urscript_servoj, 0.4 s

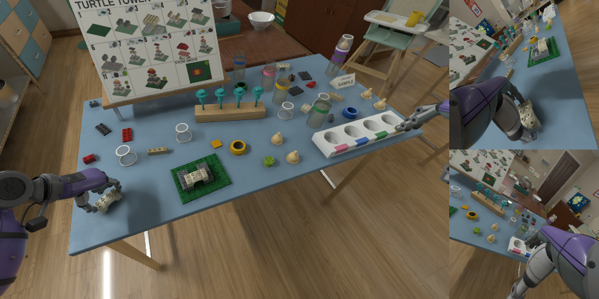R joints 18 56 34 132 65 -94 15, 387 -370 1022, 0 0 -100, 100 8 0, 96, tips 15 -12 123, 21 106 124, 4 106 125, -13 107 122. L joints 13 32 18 108 59 -75 -42, 396 332 787, 0 0 -100, -80 60 0, 39, tips 15 -9 124, 15 -82 125, 6 -44 72, -10 -40 64. Torso joints 438. Base. Head 0 52. Camera 159 0 1314, 61 0 -79, 0 -100 0
servoj([0.3211, 0.9701, 0.5942, 2.2982, 1.1337, -1.6479, 0.2546]) # right
rq_move(0) # right
set_thumb([0.015, -0.012, 0.123]) # right
set_index([0.021, 0.106, 0.124]) # right
set_middle([0.004, 0.106, 0.125]) # right
set_ring([-0.013, 0.107, 0.122]) # right
servoj([0.2355, 0.5515, 0.3133, 1.8853, 1.0283, -1.3082, -0.7399]) # left
rq_move(151) # left
set_thumb([0.015, -0.009, 0.124]) # left
set_index([0.015, -0.082, 0.125]) # left
set_middle([0.006, -0.044, 0.072]) # left
set_ring([-0.010, -0.040, 0.064]) # left
set_torso([0.438])
set_base([0.000, 0.000, 0.0000])
set_head([0.0008, 0.9085])

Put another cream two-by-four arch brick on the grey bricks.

servoj([0.2409, 0.5811, 0.3353, 1.9436, 1.0485, -1.3572, -0.6841]) # left
rq_move(191) # left
set_thumb([0.016, -0.029, 0.122]) # left
set_index([0.016, -0.063, 0.123]) # left
set_middle([0.006, -0.044, 0.067]) # left
set_ring([-0.010, -0.041, 0.059]) # left
set_head([-0.0014, 0.9058])
